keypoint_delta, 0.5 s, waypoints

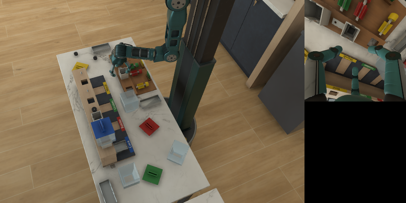R -127 1206 1019, 1 100 0, 37 -1 -93, 75, tips 0 -46 153, 40 23 152, -40 23 152. Base. Camera 1347, 5 83 55, 100 -6 0

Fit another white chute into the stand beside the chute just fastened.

R521529552495498505502500498t500500500i500501500m500501500 B500500500
